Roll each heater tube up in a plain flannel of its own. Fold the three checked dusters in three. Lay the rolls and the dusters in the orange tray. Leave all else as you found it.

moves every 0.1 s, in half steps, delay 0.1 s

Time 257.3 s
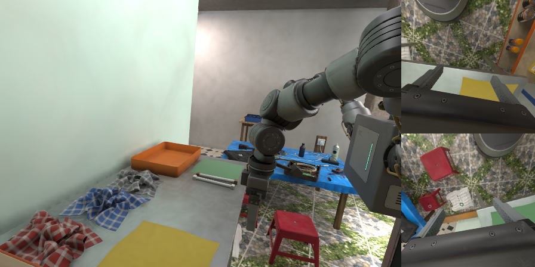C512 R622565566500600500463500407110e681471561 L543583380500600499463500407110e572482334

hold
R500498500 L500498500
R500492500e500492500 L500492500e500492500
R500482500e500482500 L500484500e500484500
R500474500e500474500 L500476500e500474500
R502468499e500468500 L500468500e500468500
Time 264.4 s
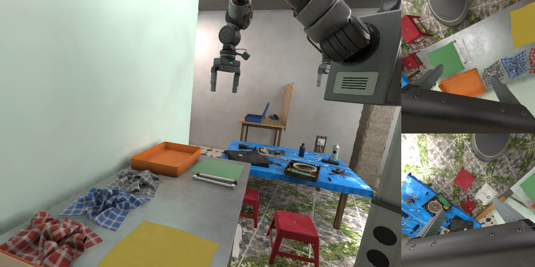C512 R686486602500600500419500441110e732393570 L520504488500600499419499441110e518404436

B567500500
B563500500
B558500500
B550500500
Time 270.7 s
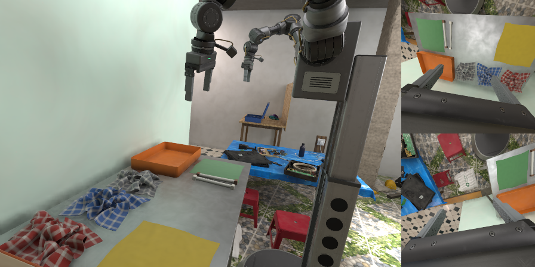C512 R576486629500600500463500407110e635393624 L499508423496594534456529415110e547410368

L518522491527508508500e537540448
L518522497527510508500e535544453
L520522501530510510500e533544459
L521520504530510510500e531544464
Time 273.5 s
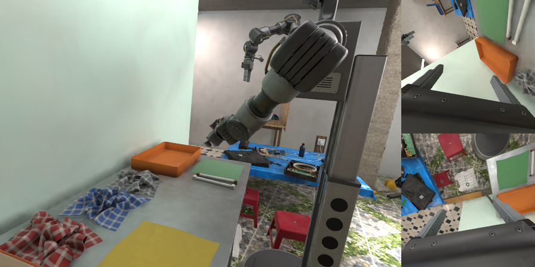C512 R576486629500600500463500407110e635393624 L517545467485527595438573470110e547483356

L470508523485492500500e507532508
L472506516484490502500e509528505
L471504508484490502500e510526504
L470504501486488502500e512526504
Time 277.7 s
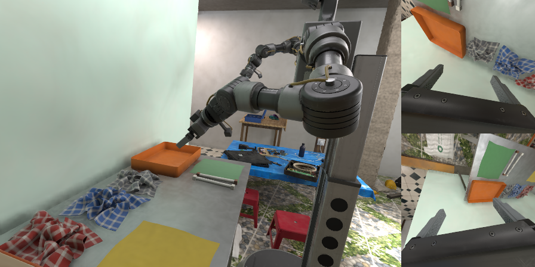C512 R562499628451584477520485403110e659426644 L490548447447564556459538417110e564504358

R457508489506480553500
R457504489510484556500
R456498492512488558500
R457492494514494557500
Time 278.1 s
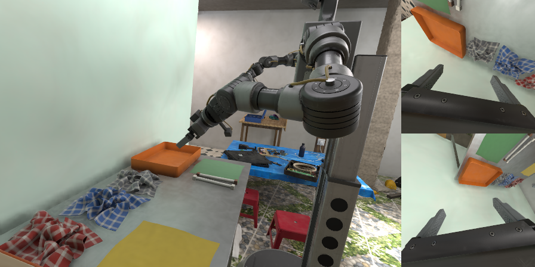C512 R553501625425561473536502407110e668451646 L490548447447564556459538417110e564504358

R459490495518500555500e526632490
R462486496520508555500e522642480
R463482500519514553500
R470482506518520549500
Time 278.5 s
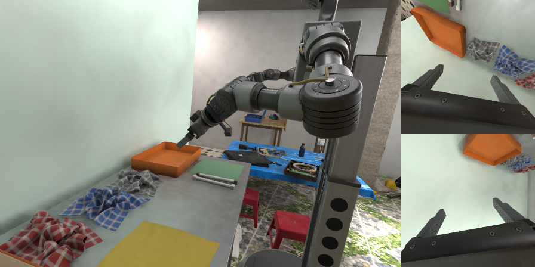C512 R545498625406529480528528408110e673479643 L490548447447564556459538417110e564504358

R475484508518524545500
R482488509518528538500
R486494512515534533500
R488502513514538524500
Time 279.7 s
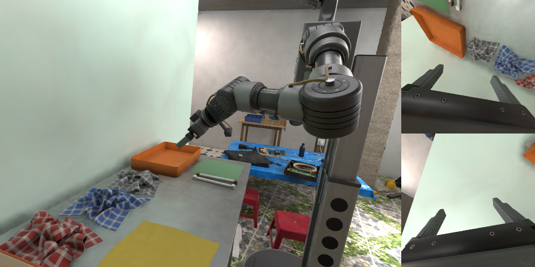C512 R535523623409511540481574435110e659539602 L490548447447564556459538417110e564504358

R496606443524494454500e482524460
R501600439524490454500e483520464
R503592438523486456500e484518466
R505584438520484458500e485516467
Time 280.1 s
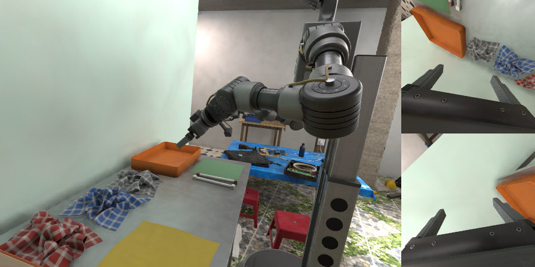C512 R534546610415534540511586450110e655543594 L490548447447564556459538417110e564504358

R508574439519484462500e486514471
R510566440516482465500
R511560442515480468500
R509552447513482473500
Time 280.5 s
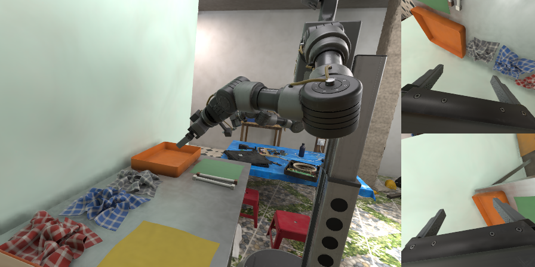C512 R536561597422551535540585465110e653546588 L490548447447564556459538417110e564504358

R509542453511484478500
R510534459510486481500
R508528467507486484500
R506522472506490487500
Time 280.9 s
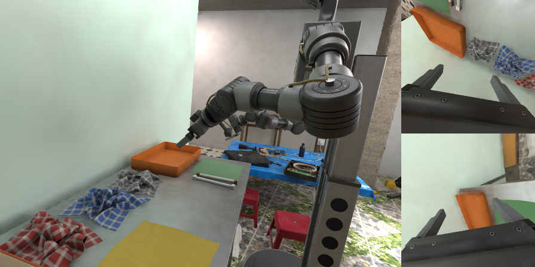C512 R538570588427561531556580477110e651548584 L490548447447564556459538417110e564504358

R505516481504492490500
R504508488
hold
hold
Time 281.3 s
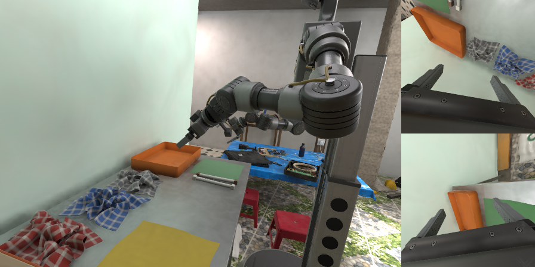C512 R539573584429564529562577482110e651548583 L490548447447564556459538417110e564504358

hold
L504504505497500499494
L507510512496500495487
L515520522493500494500
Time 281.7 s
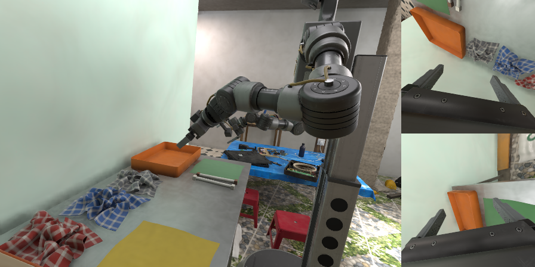C512 R539573584429564529562577482110e651548583 L491549448448566555460538417097e563505359

L520528529490500491494
L526536539488500487500
L532544547485500484494
L537552554482500481500
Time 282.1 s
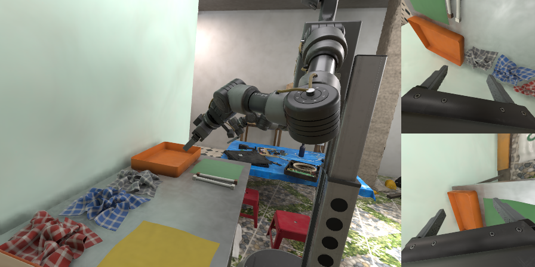C512 R539573584429564529562577482110e651548583 L496556456454574549463534414085e557511366

L540556557479500480493
L543562563478500479500
L547564567478502479494e423526598
L547564569476502477500e408506604
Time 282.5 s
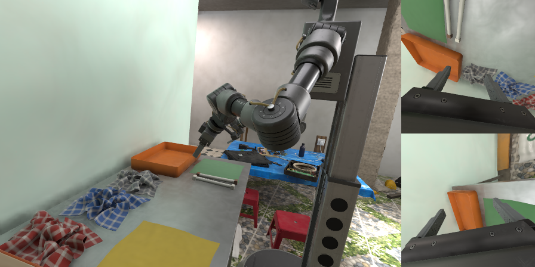C512 R539573584429564529562577482110e651548583 L505569469466587537467525409072e543520385

L546564566476500477494e411494611
L548564565476500477500e422492616
L550564564476500477493e430490621
L547560563478500479500e443486620
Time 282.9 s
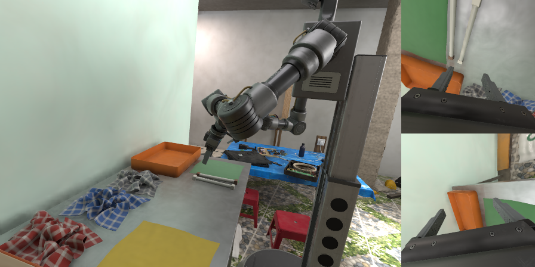C512 R539573584429564529562577482110e651548583 L515583483480596521470514406059e526518409

R500500500 L544558560479500480494e454482616
L541554553482500481500e466482609
L536548546482500483493e477484598
L531538539486500486500e489488584
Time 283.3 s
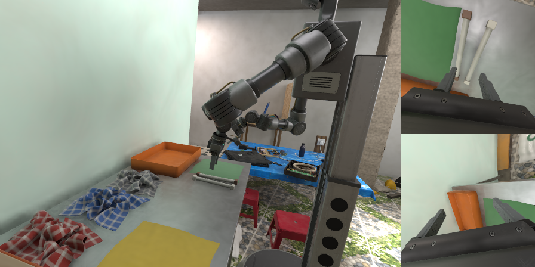C512 R539573584429564529562577482110e651548583 L523595495493600507472504404046e518515432

L524530533489500489494e494490571
L518522523493502492500e496492549
L510514515495502493500e497492531
L507506506499500496500e500496515
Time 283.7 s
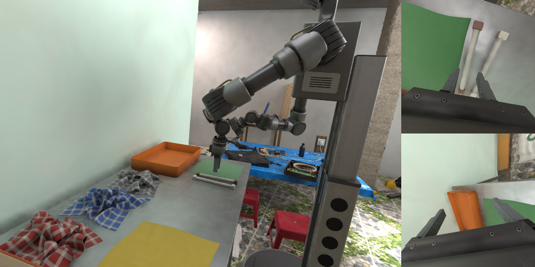C512 R539573584429564529562577482110e651548583 L527600500500600500471500404040e517513444

hold
hold
hold
L500506500
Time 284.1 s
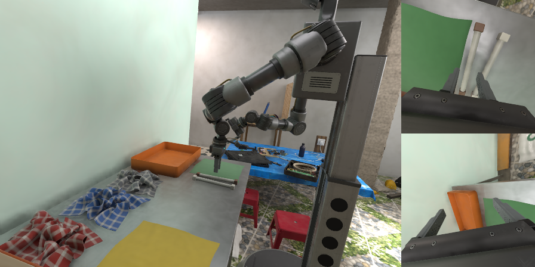C512 R539573584429564529562577482110e651548583 L527600501500600500472500404040e517513444

L500516500
L502524499
L504532499
L504534499
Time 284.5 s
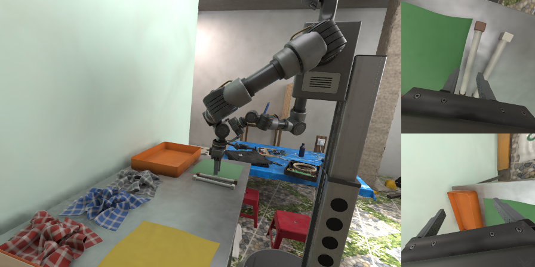C512 R539573584429564529562577482110e651548583 L527604501500600500472500404040e518514444

L502532499
L502526499
L502520499
hold
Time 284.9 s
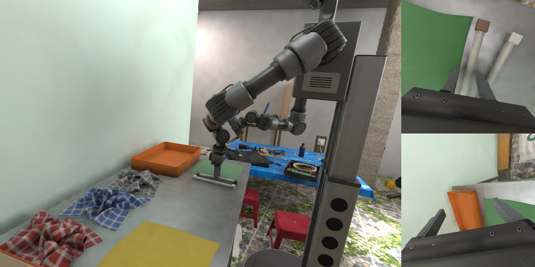C512 R539573584429564529562577482110e651548583 L528611500500600500471500404040e521518444

L500502500
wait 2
L500500500500500500497
L500500500500500500496
hold
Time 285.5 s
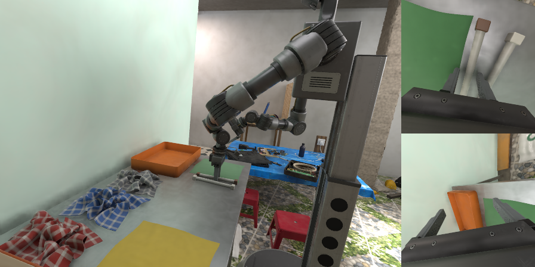C512 R539573584429564529562577482110e651548583 L528611500500600500472500404040e521518444

L500500500500500500497
hold
L500498500500500500497
hold
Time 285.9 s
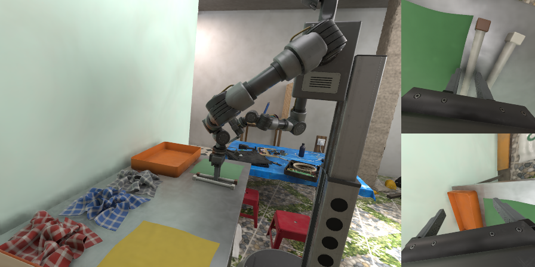C512 R539573584429564529562577482110e651548583 L528611500500600500472500404033e521518444

L500500500500500500497
hold
L500500500500500500497
hold
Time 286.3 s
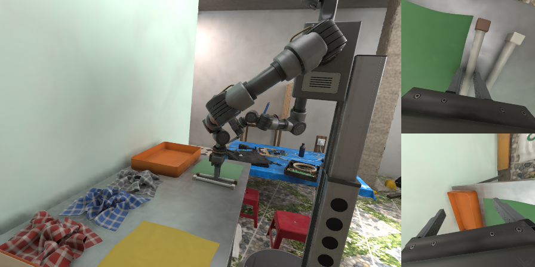C512 R539573584429564529562577482110e651548583 L528611500500600500472500404024e521518444

L500500500500500500497
hold
L500500500500500500497
hold
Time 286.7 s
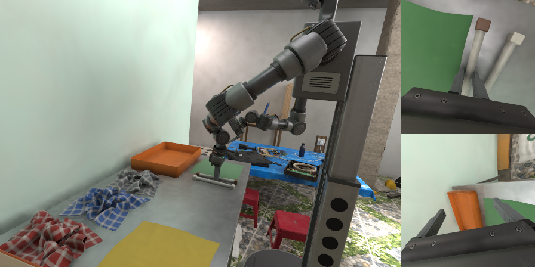C512 R539573584429564529562577482110e651548583 L528611500500600500472500404021e521518444

L500500500500500500497
hold
hold
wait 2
L501486502500504500500
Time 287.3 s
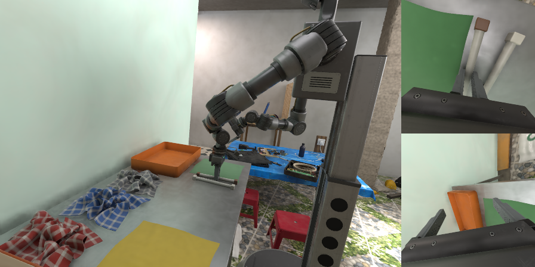C512 R539573584429564529562577482110e651548583 L528611500500600500472500404016e521518444

L500472506500508500500
L497462510500514500500
L498462512500518500500
L498474516500518500500
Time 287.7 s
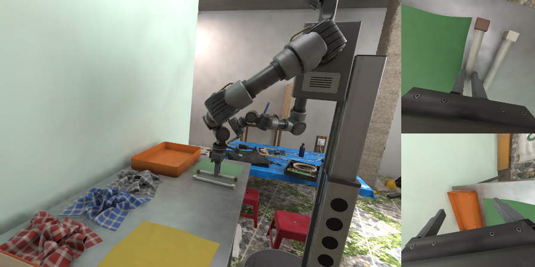C512 R539573584429564529562577482110e651548583 L528605502500600500464500407016e519515446

L499488518500518500500
L498496516498522501500
L497498519500524500500
L497500520500524500500e497488525
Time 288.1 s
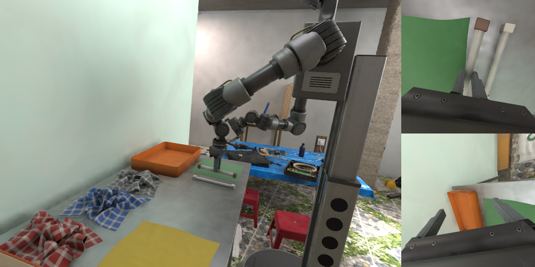C512 R539573584429564529562577482110e651548583 L527603505500600500450500413016e518513450

L500500522500526500500e498488527
L499498524500528500500e499488529
L499500524500530500500
L500500526500532500500
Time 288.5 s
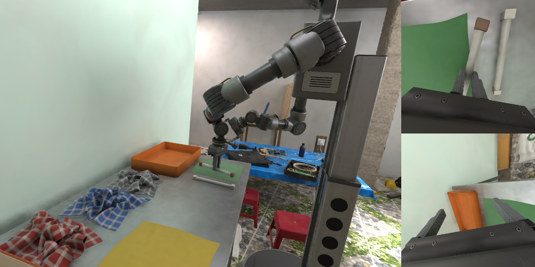C512 R539573584429564529562577482110e651548583 L527603510500600500434500424016e518510456

L498500527500532500500
L499498529500532500500
L499498530500534500500
L499500530501534502500
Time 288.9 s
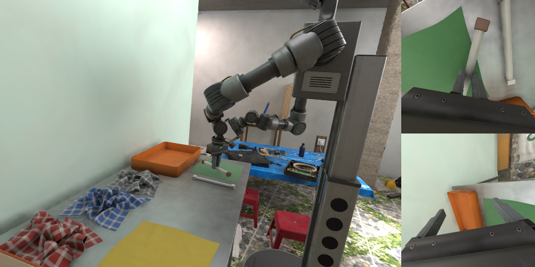C512 R539573584429564529562577482110e651548583 L527603516500600500418500443016e519508463

L499500529501534502500
L499498530500534500500
L499498529500534500500
L499500530500532500500
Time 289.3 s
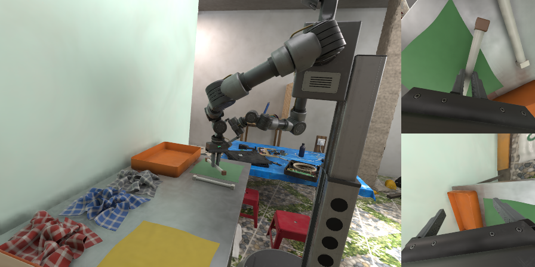C512 R539573584429564529562577482110e651548583 L526603523500600500406500465016e520506470

L499500530500532500500
L499498529500532500500
L499498529500532500500
L498500527501530502500
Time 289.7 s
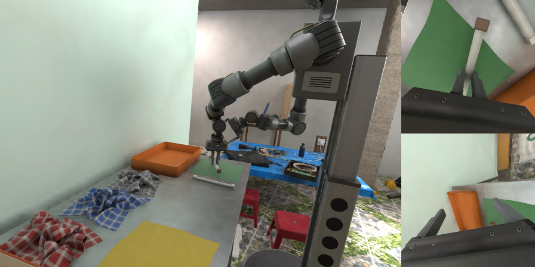C512 R539573584429564529562577482110e651548583 L526603529500600500401500489016e523504477

L498500527501528502500
L500500526500526500500
L498498527500526500500
L497498525500524500500
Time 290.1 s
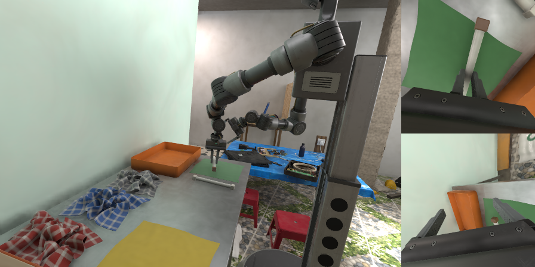C512 R539573584429564529562577482110e651548583 L526603534500600500400500507016e525503482

L498500522500520500500
L498506522500520500500
L497512520500518500500
L499518518500514500500
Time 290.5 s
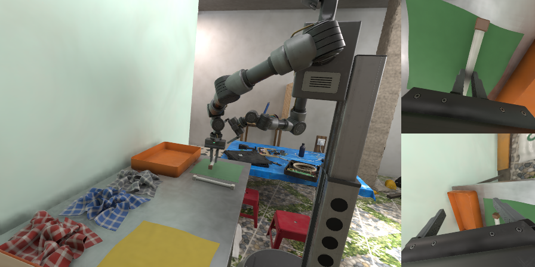C512 R539573584429564529562577482110e651548583 L525603539500600500403500524016e529501488

L498522512501510502500
L499522507
L500522500
L500518500
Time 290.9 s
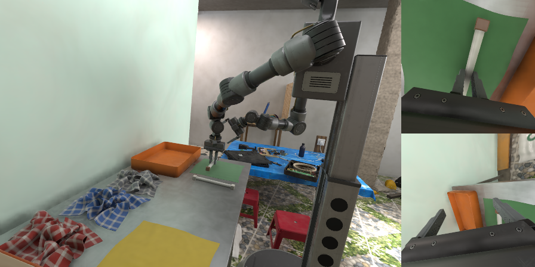C512 R539573584429564529562577482110e651548583 L525608542500600500405500531016e534503493

L500514500
hold
hold
hold
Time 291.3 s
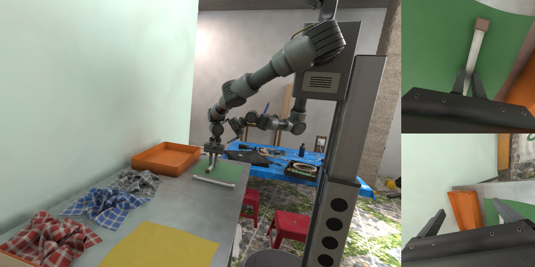C512 R539573584429564529562577482110e651548583 L525611542500600500405500531016e537505494

hold
L500500500499500498510
L500500500
L500500500500500500500
hold
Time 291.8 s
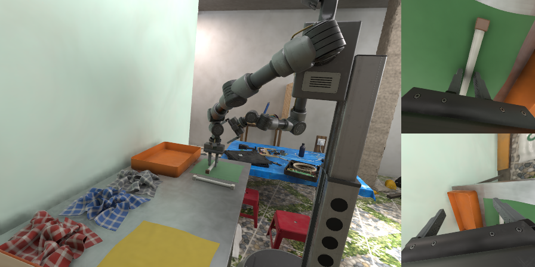C512 R539573584429564529562577482110e651548583 L525611542500600500405500531026e537505494

hold
hold
R490508497497498493486 L499490498
R479516496492498486472 L499482498
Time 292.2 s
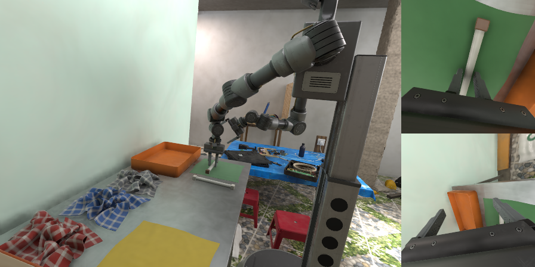C512 R539573584429564528562576482110e650548583 L525611542500600500405500531026e536505494

R463526493487498477500 L499472496e472478490
R452534489484498472473e436514455 L499468496e470474489
R454540486485498467500 L496472495
R460540482485500467490 L495480493
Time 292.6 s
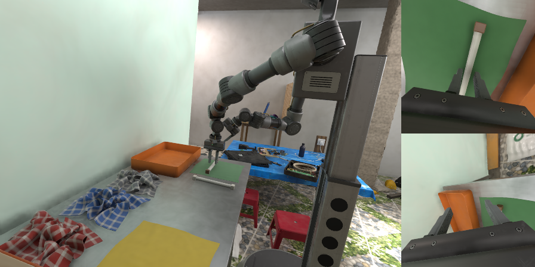C512 R531579583441578521574562476069e637550576 L524605541500600500405500531026e531500491

R465536477487500468500 L487490488
R468536474489500468491 L475496486
R467536472488500466500 L463500483
R468534470488500466490 L452500478
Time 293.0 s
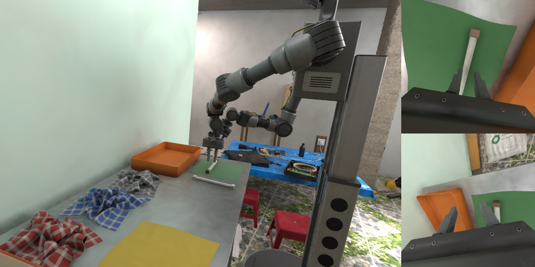C512 R523587578462592513587540471050e618549566 L521603539500600500405500531026e528499488

R469534467488500466500 L445500475
R472534468489500468491 L442500474
R475534471491500473500 L447500476
R482534477494500479495 L456500481
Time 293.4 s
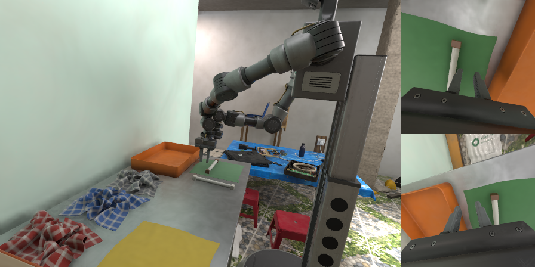C512 R517594572483598506593518469031e604544562 L510603534500600500405500531026e526498486

R488532481495500483500 L469500487
R492530486496500489500 L480504493
R494532490497500493500 L489512494
R496534491498500494500 L491520495
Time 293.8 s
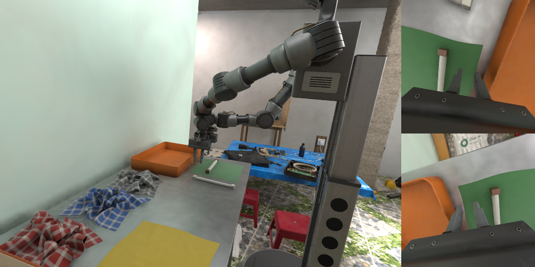C512 R514601568496600502595504469026e594539560 L503603531500600500405500531026e526498486

R497532493499500496500 L494526496
R498528494 L495528498
R499522496499500498500 L497522499
R499514498 L498514501e530514520
